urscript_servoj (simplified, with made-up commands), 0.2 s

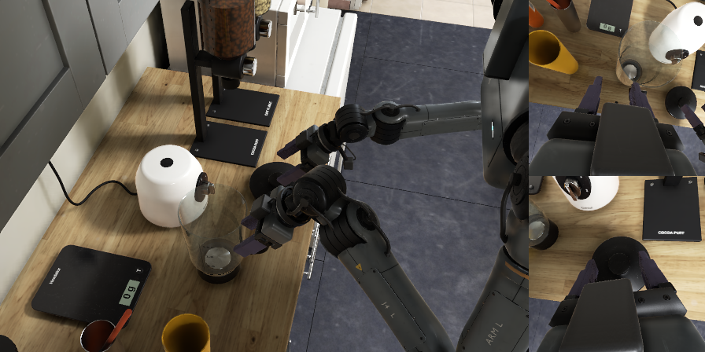R joints -20 8 -14 112 0 -46 3, 446 -155 85, 69 16 -71, 22 -97 0, 76. L joints 2 27 -33 129 12 -86 31, 455 162 229, 59 1 -80, 3 -100 1, 52. Torso joints 654. Camera 294 715 1066, 15 -64 -76, -97 -23 1
right: servoj([-0.3465, 0.1349, -0.2436, 1.9497, 0.0077, -0.7964, 0.0602])
right: rq_move(49)
left: servoj([0.0292, 0.4679, -0.5799, 2.2485, 0.2162, -1.5090, 0.5411])
left: rq_move(115)
set_torso([0.654])

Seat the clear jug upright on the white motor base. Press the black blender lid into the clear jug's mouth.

right: servoj([-0.3449, 0.1346, -0.2430, 1.9493, 0.0068, -0.7975, 0.0606])
left: servoj([0.0953, 0.5067, -0.6695, 2.2567, 0.2181, -1.5582, 0.6293])
